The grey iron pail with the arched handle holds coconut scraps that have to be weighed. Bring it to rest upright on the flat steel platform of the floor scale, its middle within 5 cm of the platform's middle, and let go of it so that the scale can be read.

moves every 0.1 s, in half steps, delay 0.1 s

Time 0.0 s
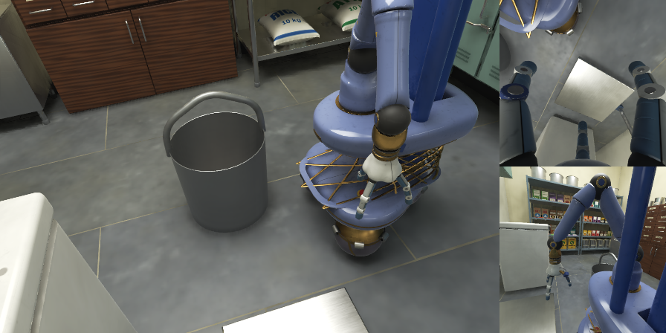C542 R574680411500600500528500404142t500418647i571541647m429541647e575552460

hold
R494498507500504502500t500506500i495497500m505497500
R481494518501512504500t500512500i490494500m510494500
R468490529502522507500t500511500i490494500m510494500
R457488541504530509500t500509499i491495499m509495499
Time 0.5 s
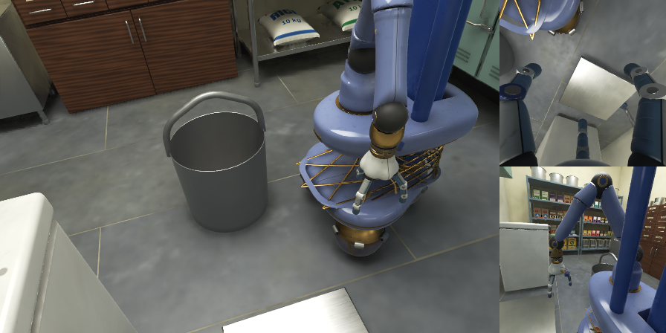C542 R571679414498600501522501402129t500427647i563536647m437536647e575551461

R443486556504534511500t500506500i497498500m503498500
R428488567504536511500t500505500i496498500m504498500
R423488572504536511500t500498501i494497501m506497501
R420486575505536514500t500510502i478487500m522488500
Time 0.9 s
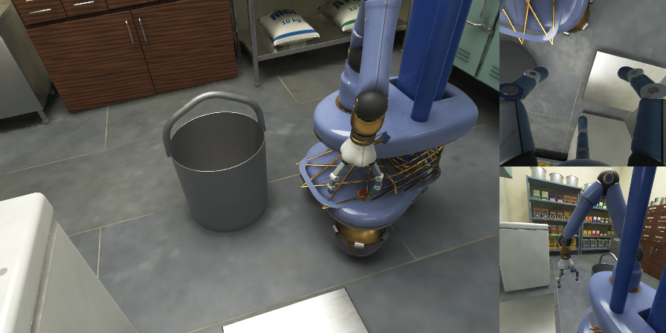C542 R557677426491600504495504400114t500435647i556533647m444533647e575548468

R420486575505536514500t500501500i499499500m501499500
R421486574503536513500t500507500i495497500m505497500
R420486575503536513500t500498498i510506499m490505499
R420486575505536514500t500498499
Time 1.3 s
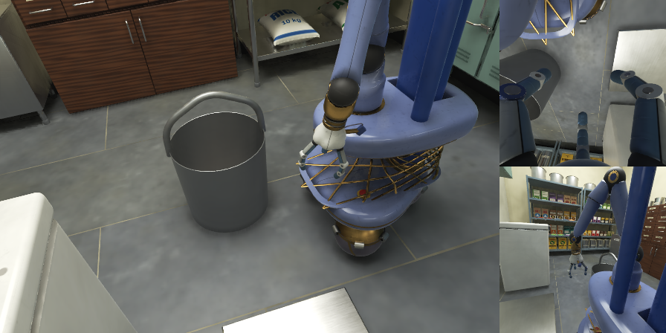C542 R540674443485598509468504405097t500440648i547527648m453527648e574545475

R419486573505536512500
R419486573505536512500
R418486575505536514500
R421486574505536514500
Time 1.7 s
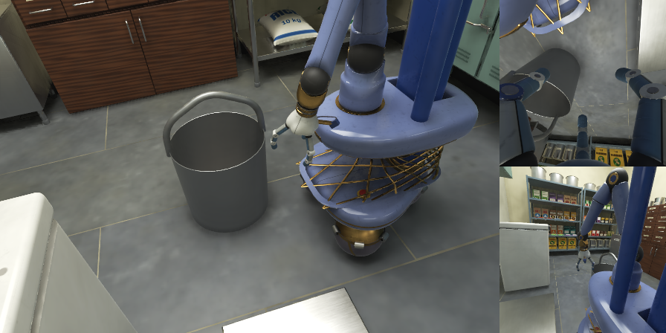C542 R524671457481597516446503416109t500437647i554531647m446531647e570544479

R418486575505536514500
R419488573505536514500
R418486575505536514500e476512482
R418486575505536514500
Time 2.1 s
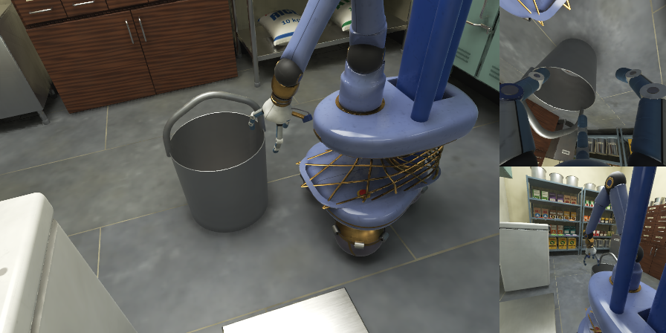C542 R507668474478595524425499434110t500437647i554531647m446531647e565544480

R418486575505536514500
R418486575505536514500
R418486575505534514500
R416486575505534514500
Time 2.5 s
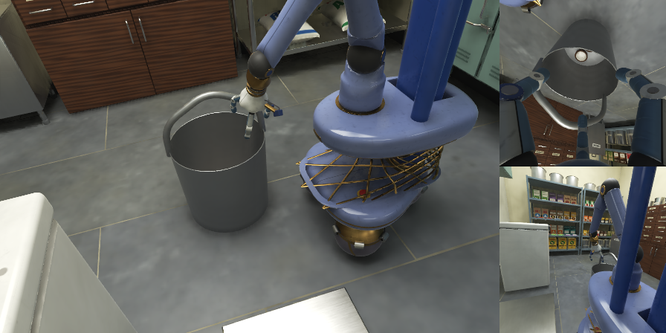C542 R487665492478592534409493460110t500437647i554531647m446531647e558548477

R416486575505536514500
R418486575505536514500
R418486575505534514500
R418486575505534514500
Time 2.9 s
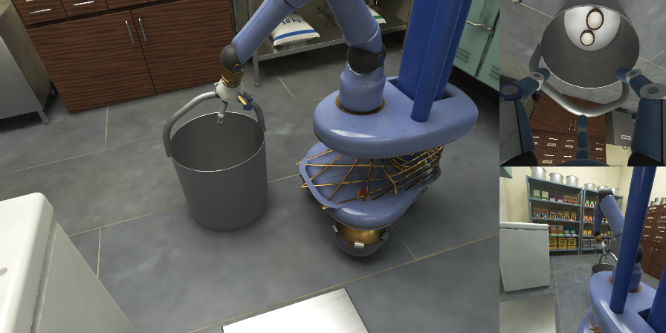C542 R472662507480589541402487483110t500437647i554531647m446531647e545554475

R424486568505536514500
R435488556505536514500
R449490543504530511500
R463492532502522509500
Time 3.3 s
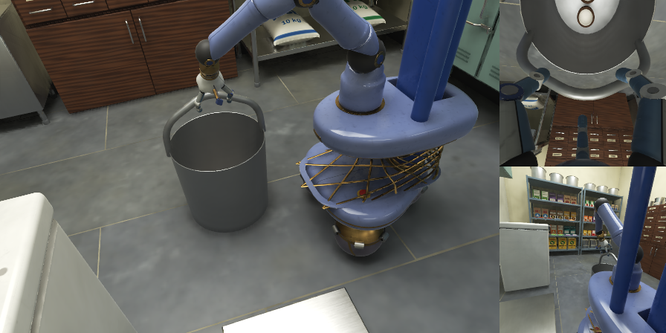C542 R454659523486586549403477512110t500437647i554531647m446531647e532562475

R479494520502512507500
hold
R498498501
R500500500500500500500
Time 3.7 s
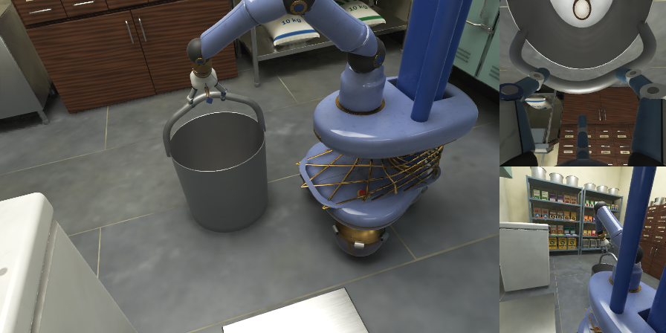C542 R450658527487585551406474519110t500437647i554531647m446531647e527566475

R500500500
Rt500502500m501500500
R502508509t500507500i495497500m505497500
R503520521t500506500i490494500m510495500
R500536533t500507500m504498500
R497548538t500506500i496498500m504498500
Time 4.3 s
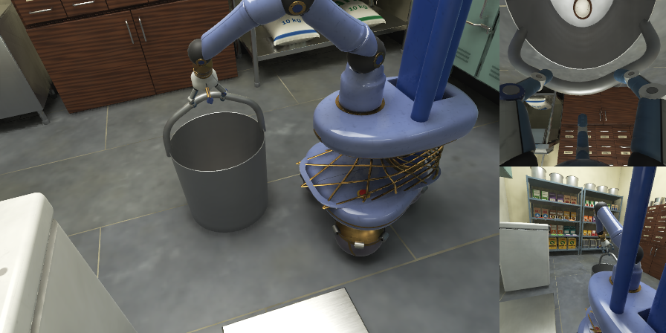C542 R451660529487585551406474520099t500443647i550529647m450528647e526567476

R495550538t500501500i495497500m506497500
R494542535t500511499i481489497m521488497
R494530525t500499500i499500500m501499500
R496518516t500505500i498499500m503498500
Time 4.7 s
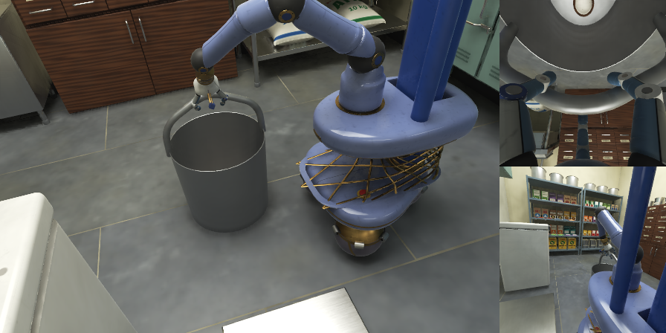C542 R450670537488585551406474520080t500449647i540523646m460523646e520572479

R498508508t500497500i510505501m491505501
R500504502i506503500
Rt500497500
hold
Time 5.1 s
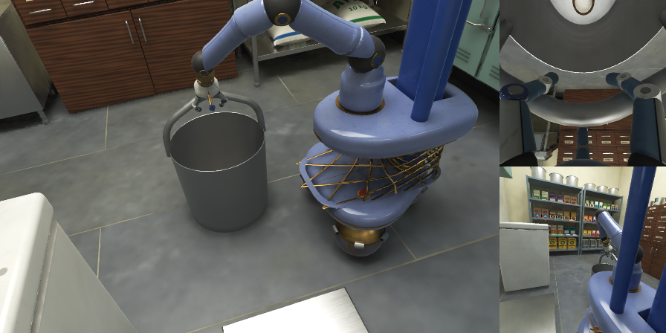C542 R449673539487585551406474520083t500450647i543524647m458524647e518574480

Rt500502500i498499500m501499500
Rt500522501i486492501m514492501
Rt500514504i492495504m509495504
Rt500522499i481489496m519489496
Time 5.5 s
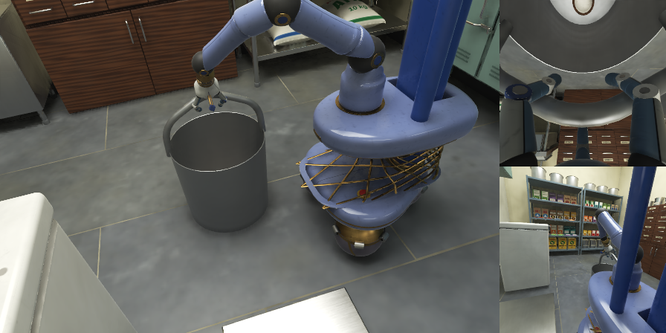C542 R449673539487585551406474520068t500461648i537521647m463522648e518574480

Rt500524495i481489495m519489495
Rt500525493i481490494m518489494
Rt500522493i483490492m517490492
Rt500520492i483491490m517491490
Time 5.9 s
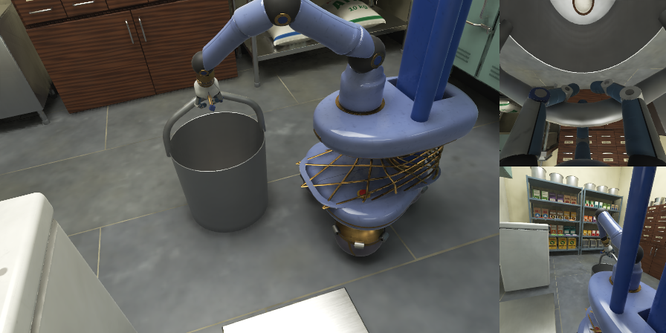C542 R449673539487585551406474520018t500488643i517510643m483509643e518574480

Rt500518493i484491489m516491489
Rt500516494i485492488m515491488
Rt500516494i486491488m514491488
Rt500518491m514490488
